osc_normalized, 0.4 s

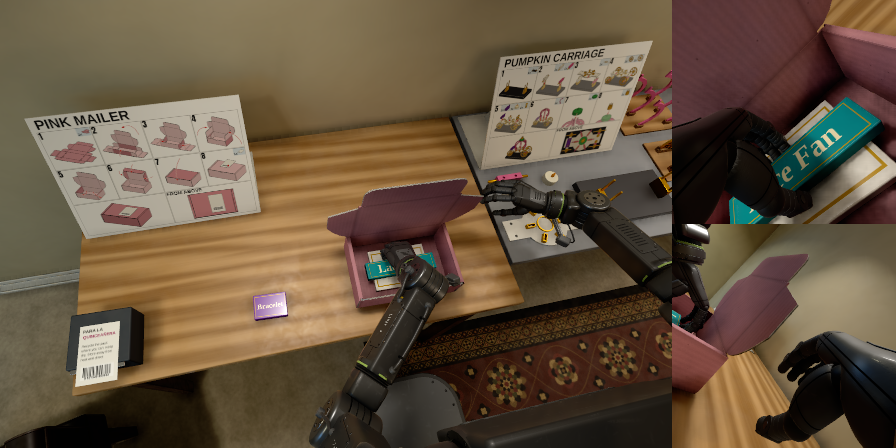R 529 -218 108, 31 58 -76, 36 67 65, 48, tips 13 9 105, 18 70 105, 3 70 105, -11 70 102, -23 71 92. L 450 17 30, 0 0 -100, -100 3 0, 40, tips 13 -10 105, 18 -62 106, 3 -63 105, -11 -62 102, -23 -58 92. Base. Camera 176 286 925, 41 -14 -90, -20 -98 6

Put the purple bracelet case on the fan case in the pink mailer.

[0.000, 0.000, 0.000, 0.000, 0.000, 0.000, -0.19, 0.000, 0.000, 0.000, 0.000, 0.000, 0.000, 0.000, 0.000, 0.000, 0.000, 0.000, 0.000, 0.000, 0.000, 0.000, 0.000, 0.000, 0.000, 0.000, 0.000, 0.000, -0.44, -0.006, 0.039, 0.001, 0.000, -0.070, -0.003, 0.000, -0.064, 0.000, 0.000, -0.065, 0.000, 0.000, -0.088, 0.006, 0.000, 0.000, 0.000]
